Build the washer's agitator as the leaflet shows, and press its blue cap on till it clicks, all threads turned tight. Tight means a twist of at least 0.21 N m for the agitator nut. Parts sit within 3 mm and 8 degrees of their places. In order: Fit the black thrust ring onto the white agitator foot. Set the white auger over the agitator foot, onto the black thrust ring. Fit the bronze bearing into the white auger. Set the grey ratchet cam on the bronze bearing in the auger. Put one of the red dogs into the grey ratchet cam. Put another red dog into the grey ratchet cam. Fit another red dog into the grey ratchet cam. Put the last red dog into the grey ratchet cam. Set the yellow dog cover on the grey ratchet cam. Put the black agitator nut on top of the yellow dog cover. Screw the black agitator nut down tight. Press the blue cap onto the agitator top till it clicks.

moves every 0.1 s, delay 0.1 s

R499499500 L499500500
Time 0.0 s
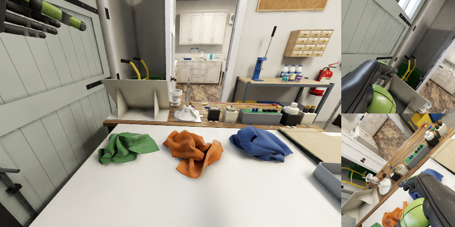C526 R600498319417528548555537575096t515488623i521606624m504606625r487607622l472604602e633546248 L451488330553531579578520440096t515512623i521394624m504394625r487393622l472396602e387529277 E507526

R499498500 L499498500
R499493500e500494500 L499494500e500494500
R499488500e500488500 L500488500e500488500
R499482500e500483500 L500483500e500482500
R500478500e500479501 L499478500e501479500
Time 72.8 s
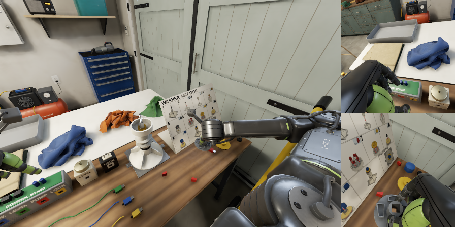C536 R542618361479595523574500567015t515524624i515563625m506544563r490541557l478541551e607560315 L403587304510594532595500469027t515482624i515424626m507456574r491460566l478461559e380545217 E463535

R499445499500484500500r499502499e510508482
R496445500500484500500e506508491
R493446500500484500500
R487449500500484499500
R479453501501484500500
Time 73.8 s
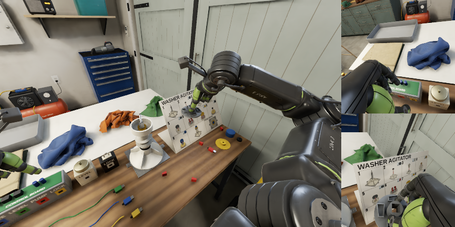C536 R521570362470595506522500598015t515524624i515563625m506545562r490543556l478542551e602554321 L403587304510594532595500469027t515482624i515424626m507456574r491460566l478461559e380545217 E463535

R446497501500485501500
R446498501500484501500
R446500502500484500500
R446500503501485500500
R447501502501485501500
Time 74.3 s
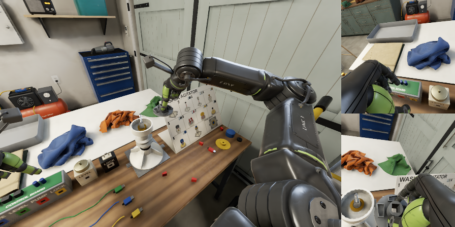C536 R492570363470595497493500600015t515524624i515563625m506545562r490543556l478542551e585545333 L403587304510594532595500469027t515482624i515424626m507456574r491460566l478461559e380545217 E463535

R453503502500487501500
R462505501500489501500
R474505501501493501500
R485503500501496501500
R494501499
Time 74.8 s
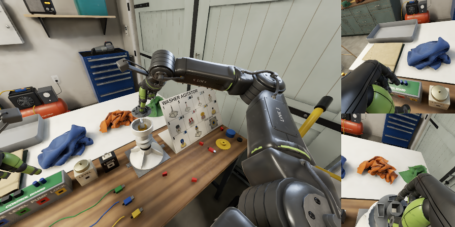C536 R471573364470595492473500596015t515524624i515563625m506545562r490543556l478542551e569543340 L403587304510594532595500469027t515482624i515424626m507456574r491460566l478461559e380545216 E463535

R499500499
R500499499500500500500
hold
hold
R500500499
R500502500
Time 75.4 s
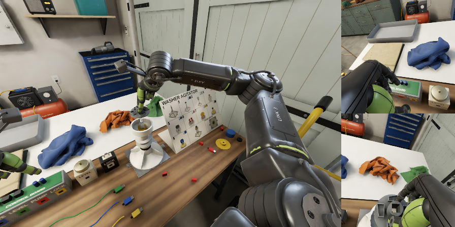C536 R470573364470595491472500596015t515524624i515563625m506545562r490543556l478542551e568543341 L403587304510594532595500469027t515482624i515424626m507456574r491460566l478461559e380545216 E463535

R500508500500499500500e500500500
R500513500
R500518499500499500500
R499523499
R500523499
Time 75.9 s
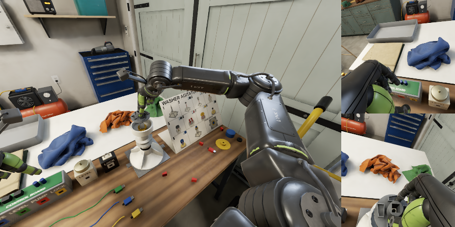C536 R470581364470595491471500596015t515524624i515563625m506545562r490543556l478542551e568544341 L403587304510594532595500469027t515482624i515424626m507456574r491460566l478461559e380545216 E463535

R500521499
R501518499
R501515499
R500511499500500500500
R500509499
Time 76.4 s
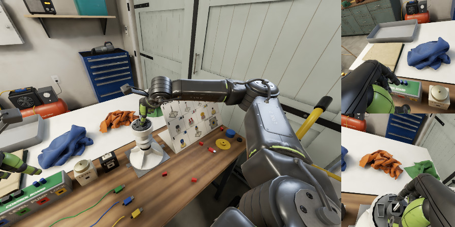C536 R470591364470595491471500596015t515524624i515563625m506545562r490543556l478542551e569549341 L403587304510594532595500469027t515482624i515424626m507456574r491460566l478461559e380545216 E463535

R500506499
R500503499
R500501499
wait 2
R500499499t501512498i502489497
Rt500501500i500499500
R500498499t500498500i500502500
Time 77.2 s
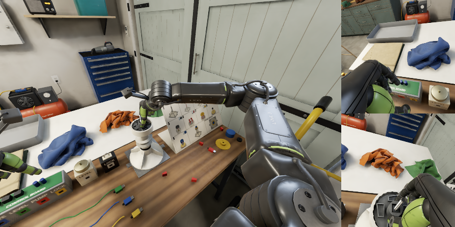C536 R470593365470595491471500596016t515523625i515563625m506545562r490543556l478542551e569550342 L403587304510594532595500469027t515482624i515424626m507456574r491460566l478461559e380545217 E463535

Rt500496500i500504500
R501493499t500494500i500509500m500500502r500499502l500499501
R502487499t500496500i500509500m500497504r501497503l501497503
R504476500t500501500i500505500m500499508r500498506l501498505
R506467501m500499507r500499504l500499503
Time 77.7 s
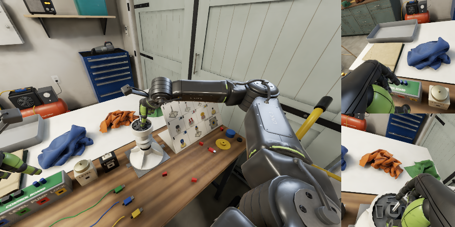C536 R470591365471595491471501596026t515517625i515572626m506544565r490541558l478540552e569549341 L403587304510594532595500469027t515482624i515424626m507456574r491460566l478461559e380545216 E463535

R509458502m500501506l500500502
R511452502m500500504r500500502l500500502e504482495
R511455502
R510462502r500500502l501500502
R507473501r500500502l501500502
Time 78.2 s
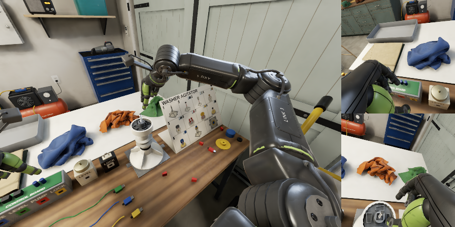C536 R475568366470595491471500596024t515520625i515573626m506543574r490540563l478539557e571542339 L403587304510594532595500469027t515482624i515424626m507456574r491460566l478461559e380545216 E463535

R505483500r500500502
R502492499r500500502l500500501
R501496499l500500501
hold
hold
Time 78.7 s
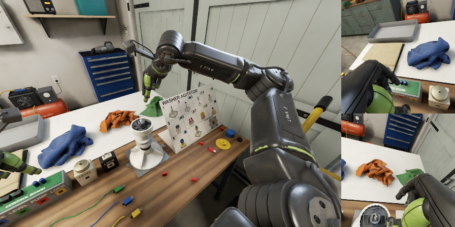C536 R477562367470595491471500596024t515520625i515573626m506543574r490540566l479539560e572540339 L403587304510594532595500469027t515482624i515424626m507456574r491460566l478461559e380545216 E463535

hold
R499499497499500501500
R496500495497500502500
R492501492495499505500
R488502488492499508500
R485502484489500510500
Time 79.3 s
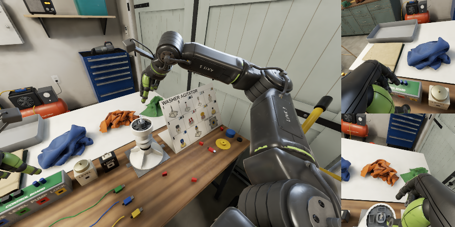C536 R475562365467593487470503595024t515520625i515573626m506543574r490540566l479539560e572540339 L403587304510594532595500469027t515482624i515424626m507456574r491460566l478461559e380545216 E463535

R482500481485500513500
R479498477482500515500
R477496475478501517500e497515504
R476492473474502519500e498517504
R477487473470503520500e499517503
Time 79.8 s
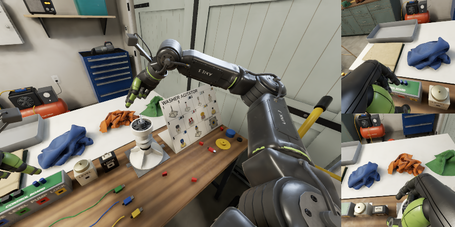C536 R462561352443571458467527590024t515520625i515573626m506543574r490540566l479539560e571545340 L403587304510594532595500469027t515482624i515424626m507456574r491460566l478461559e380545217 E463535

R479481473466504521500e498519503
R481476476461505522500e500521502
R485470481457506523500e502522501
R489466489454507522500e502524501
R494462499450508522500e502525499
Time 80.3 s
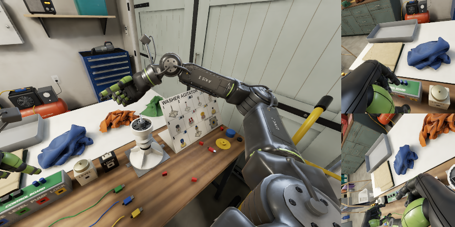C536 R452546340422504437455567560024t515520625i515573626m506543574r490540566l479539560e571555341 L403586304510594532595500469027t515482624i515424626m507456574r491460566l478461559e380545216 E463535

R500462510446508522500e503527498
R508462520442507522500e505527496
R516464529441506521500e506524495
R522465532444504521500
R527469531449503520500
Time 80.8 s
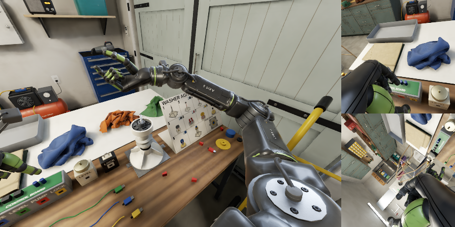C536 R454526350428433480433574496024t515520625i515573626m506543574r490540566l479539560e573568340 L403587304510594532595500469027t515482624i515424626m507456574r491460566l478461559e380545216 E463535

R529474529454502519500
R530479526457501518500
R529487525458500516500
R528494525459500514500
R526502523459499512500e513505492
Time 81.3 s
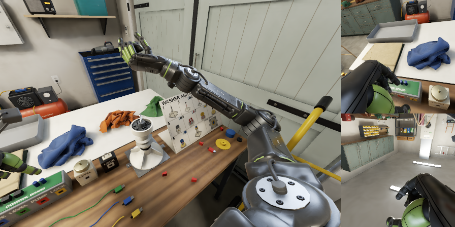C536 R472514371455429554414517451024t515520625i515573626m506543574r490540566l479539560e579575336 L403587304510594532595500469027t515482624i515424626m507456574r491460566l478461559e380545216 E463535

R522510520459498510500e510504493
R519518516459498508500e509504493
R517524513457498506500e509505493
R515531510455498505500e509504493
R514537506453498505500e509502493
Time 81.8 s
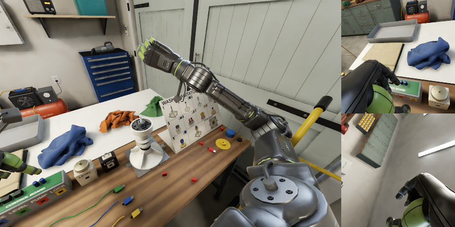C536 R482523382461475588416470454024t515520625i515573626m506543574r490540566l479539560e585577332 L403587304510594532595500469027t515482624i515424626m507456574r491460566l478461559e380545216 E463535

R514543501449499505500e510500493
R515546496447501504500e510499493
R516546489447503503500e509498494
R516544482450504502500e508498494
R516540476453505500500e507498495
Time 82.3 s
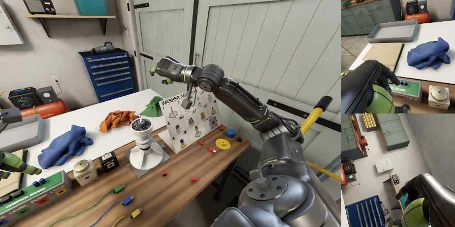C536 R491552380460560569421439506024t515520625i515573626m506543574r490540566l479539560e591576328 L403587304510594532595500469027t515482624i515424626m507456574r491460566l478461559e380545216 E463535

R516534472456506499500e506497496
R516529470460506498500e505497496
R515524469465506497500e505497496
R515519470469506495500e505496497
R514516471473505495500e503496498
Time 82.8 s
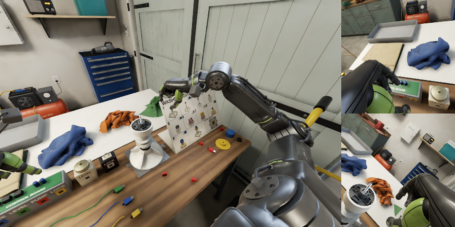C536 R500571363467593514423464553024t515520625i515573626m506543574r490540566l479539560e595576325 L403587304510594532595500469027t515482624i515424626m507456574r491460566l478461559e380545217 E463535

R513511473477504495500e503497498
R512508476480504495500e503497498
R511506480484503495500e501496499
R508504485488502496500
R506502489492502497500
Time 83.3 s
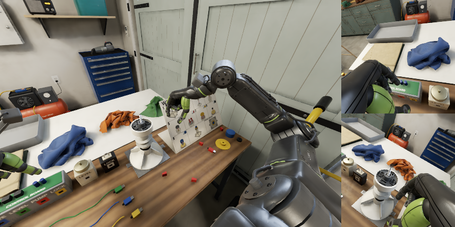C536 R506576350475595480426494567024t515520625i515573626m506543574r490540566l479539560e597574323 L403587304510594532595500469027t515482624i515424626m507456574r491460566l478461559e380545217 E463535

R504501492495501498500
hold
hold
hold
R504500502500501500500t500501500i500499500
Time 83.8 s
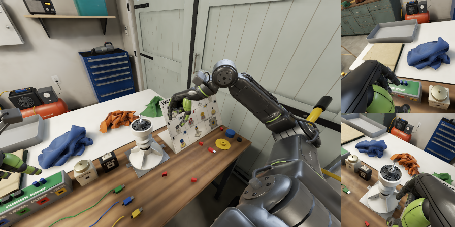C536 R508577347477594474426500568024t515520625i515573626m506543574r490540566l479539560e597574323 L403587304510594532595500469027t515482624i515424626m507456574r491460566l478461559e380545217 E463535

R509503506500502500500
R516507513500504500500
R524510519500506500500
R532513525500507500500
R536516528500508500500
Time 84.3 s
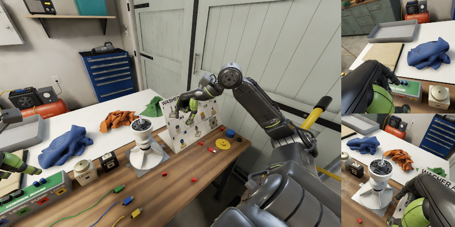C536 R516581355475594476431500573023t515521625i515573626m506543574r490540566l479539560e598581320 L403587304510594532595500469027t515482624i515424626m507456574r491460566l478461559e380545217 E463535

R538517530500509500500
R538517530500509500500
R538517530500509500500
R538517531500509500500
R539517531500509499500
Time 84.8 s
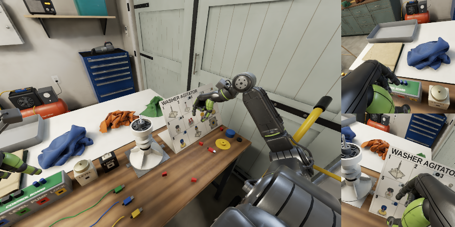C536 R536591371470593479444500583022t515521625i515573626m506543574r490540566l479539560e597593314 L403587304510594532595500469027t515482624i515424626m507456574r491460566l478461559e380545217 E463535

R538517531501509499500
R538517531501509500500
R538518530500509500500
R537520529500509500500
R536521529501509500500
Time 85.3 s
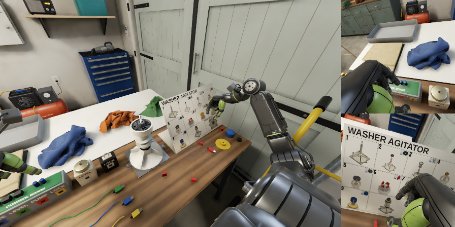C536 R555600387466593483457501590022t515521625i515573626m506543574r490540566l479539560e597595312 L403587304510594532595500469027t515482624i515424626m507456574r491460566l478461559e379545216 E463535

R535523529501509500500
R534526528500509500500
R533529526500509500500
R531531525501510500500
R528534523501509500500
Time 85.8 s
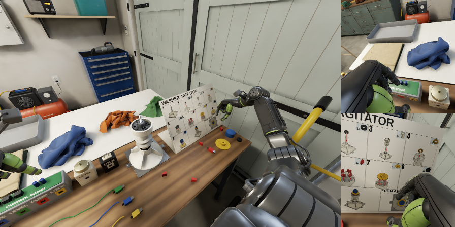C536 R573614403463592488472501596022t515521625i515573626m506543574r490540566l479539560e596593315 L403587304510594532595500469027t515482624i515424626m507456574r491460566l478461559e379545216 E463535

R525536521501509500500
R521534517501508500500
R515529512501506499500
R509521507501504499500
R505513503
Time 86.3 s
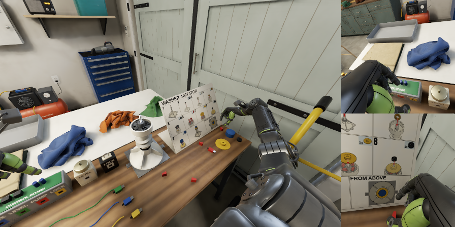C536 R586634414461592495487500599022t515521625i515573626m506543574r490540566l479539560e591593320 L403587304510594532595500469027t515482624i515424626m507456574r491460566l478461559e379545216 E463535

R502505501
hold
R499498499500500500500
hold
hold
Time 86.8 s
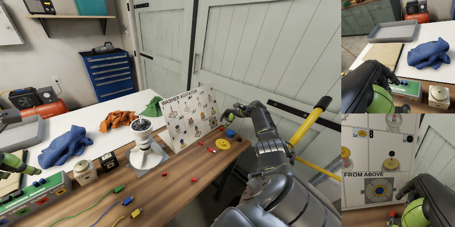C536 R587637415461592495488500599022t515521625i515573626m506543574r490540566l479539560e589593321 L403587304510594532595500469027t515482624i515424626m507456574r491460566l478461559e379545216 E463535

R500498498
hold
R500501498
R500507498
R500514498
R500519498500500501500
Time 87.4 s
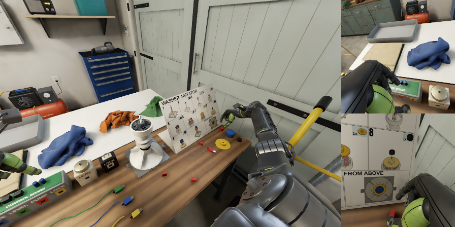C536 R587638415461592495488500599022t515521625i515573626m506543574r490540566l479539560e589593322 L403587304510594532595500469027t515482624i515424626m507456574r491460566l478461559e379545216 E463535

R500519498
R500514498500500500500
R499508498
hold
hold
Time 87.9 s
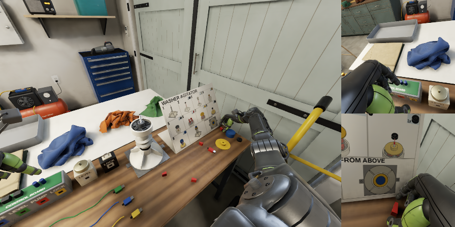C536 R587647414461592495488500599022t515521625i515573626m506543574r490540566l479539560e586594323 L403587304510594532595500469027t515482624i515424626m507456574r491460566l478461559e379545216 E463535

hold
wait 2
R501498498
hold
R500497498
hold
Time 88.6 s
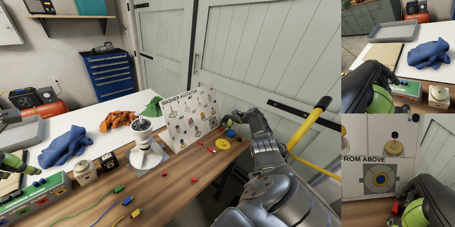C536 R587647414461592495488500599022t515521625i515573626m506543574r490540566l479539560e586594323 L403587304510594532595500469027t515482624i515424626m507456574r491460566l478461559e379545216 E463535

hold
R499499499t500506500i500495500
R498499500500499500500
Rt500506500i500495500
Rt500505500i500495500
Rt500505500i500495500
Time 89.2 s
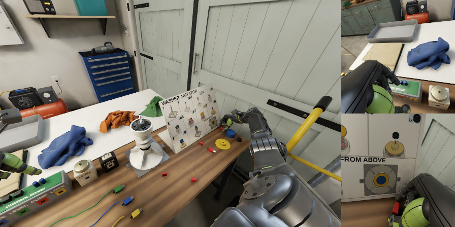C536 R587647415461592494487501599014t515526625i516568626m506543574r490540566l479539560e585594324 L403587304510594532595500469027t515482624i515424626m507456574r491460566l478461559e379545216 E463535

Rt500505500i500494500
Rt500503500i500496500
Rt500505498i500494498
Rt501511496i502489496m500500497r500500497l501500498
R500497498t501515495i502486495
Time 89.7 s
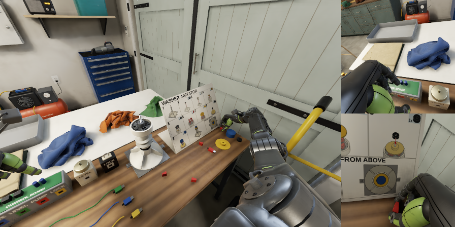C536 R587647415461592494487501599009t515530625i515564626m506543574r490540566l479539560e585594324 L403587304510594532595500469027t515482624i515424626m507456574r491460566l478461559e379545216 E463535

R500492498m500500497r500500497l501500497
R499486498m500500497r500500497l501500497
R496476497500499500500m500500497r500500497
R491467495500497500500m500500497r500500497l500500498
R484459492500496501500m500500497r500500497l500500498
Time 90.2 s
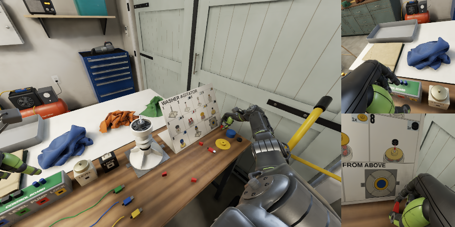C536 R586642414461592494486501599007t515531624i515563625m506543569r490540561l479539555e587594322 L403587304510594532595500469027t515482624i515424626m507456574r491460566l478461559e379545216 E463535

R477457489500495501500
R470459486500495500500m500500497r500501498l500501498e512500490
R465462484500494500500e510499492
R461464483500494501500
R459466483500494501500m500501498r499501499l500501499
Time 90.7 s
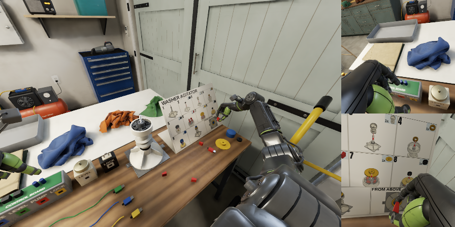C536 R575623410462592491479501598008t515531624i515563625m507543565r490541558l479540553e593594317 L403587304510594532595500469027t515482624i515424626m507456574r491460566l478461559e379545216 E463535

R458469482500494500500
R457471481500494500500
R456473480500494501500m500501500r500501499l500501499
R455475480499494501500
R454477480499494501500
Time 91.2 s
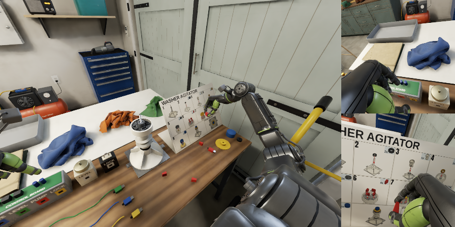C536 R551606399463592487468500595008t515531624i515563625m507545563r490542557l478541551e594594317 L403587304510594532595500469027t515482624i515424626m507456574r491460566l478461559e379545216 E463535

R454478480500494501500
R453480479500494500500
R453480479500494500500
R453480480500494501500
R453481480500494501500
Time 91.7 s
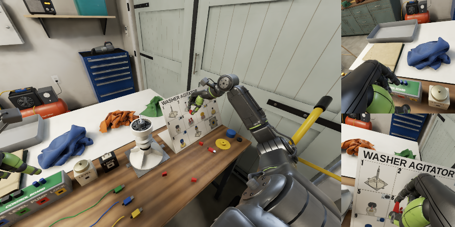C536 R529596390465592483458501591008t515531624i515563625m507545563r490542556l478542551e590591322 L403587304510594532595500469027t515482624i515424626m507456574r491460566l478461559e380545216 E463535

R453481479500494501500
R453481479500494501500
R452482479500494500500
R452485479500494500500
R453490478501495501500
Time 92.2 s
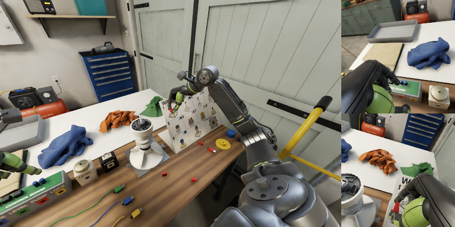C536 R501586378467592478448501585008t515531624i515563625m507545563r490542556l478542551e577588332 L403587304510594532595500469027t515482624i515424626m507456574r491460566l478461559e380545216 E463535

R455497478500495501500
R461504480500495500500
R469509484500496500500
R480511489
R490509493500499501500
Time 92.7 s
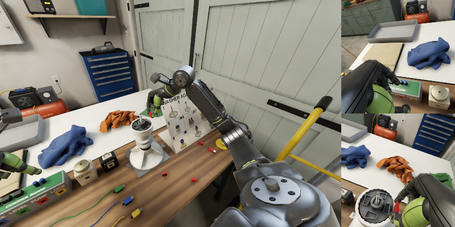C536 R479586368470592476440501580008t515531624i515563625m507545563r490542556l478542551e563591337 L403587304510594532595500469027t515482624i515424626m507456574r491460566l478461559e380545216 E463535

R496505496
hold
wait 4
R501499499
hold
hold
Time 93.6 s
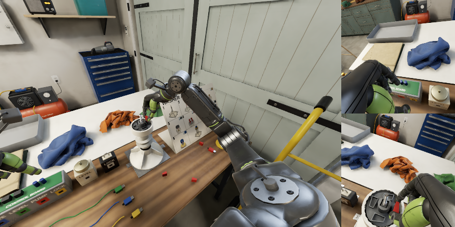C536 R477589367469592475439501580008t515531624i515563625m507545563r490542556l478542551e561592336 L403587304510594532595500469027t515482624i515424626m507456574r491460566l478461559e380545216 E463535

hold
R500500499
R499502499
R499504499501501499500
R499504499
R499503500
R499503501
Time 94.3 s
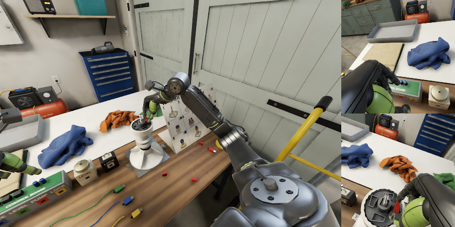C536 R476590367470592476440501580008t515531624i515563625m507545563r490542556l478542551e561593336 L403587304510594532595500469027t515482624i515424626m507456574r491460566l478461559e380545216 E463535

R500503500
R500502500
R500501500
R500501500
R500501499
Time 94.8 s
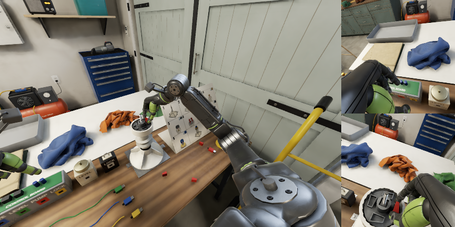C536 R476592368469592476440501580008t515531624i515563625m507545563r490542556l478542551e561594335 L403587304510594532595500469027t515482624i515424626m507456574r491460566l478461559e380545216 E463535

R500500499
R500500499
R500501499
R500501499
R500501498
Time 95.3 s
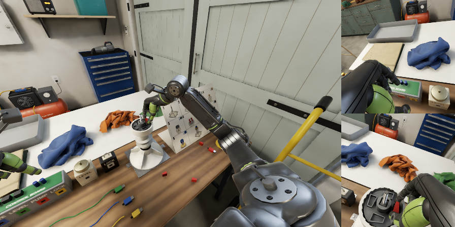C536 R476593368470592476440501580008t515531624i515563625m507545563r490542556l478542551e562594335 L403587304510594532595500469027t515482624i515424626m507456574r491460566l478461559e380545216 E463535

R500502498
R500502499
R501501499
hold
R500499499
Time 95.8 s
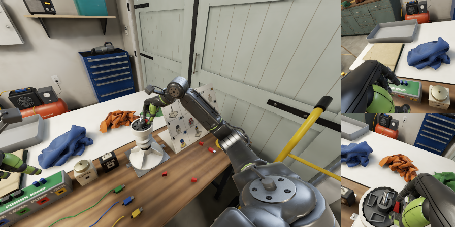C536 R476594368469592477440500580008t515531624i515563625m507545563r490542556l478542551e562595335 L403587304510594532595500469027t515482624i515424626m507456574r491460566l478461559e380545217 E463535

hold
hold
hold
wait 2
Rt501510497i502490497
Rt500503499i500497499
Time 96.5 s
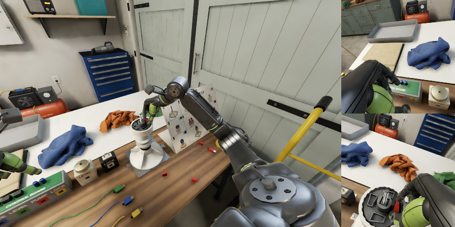C536 R476594368469592476440501580008t515531624i515563625m507545563r490542556l478542551e562595335 L403587304510594532595500469027t515482624i515424626m507456574r491460566l478461559e380545217 E463535

Rt500499500i500501500
Rt500497500i500503500
Rt500495500i500505500
Rt500494500i500506500m500501503r500498503l500499501
Rt500496500i500504500m500498507r500498506l501498505
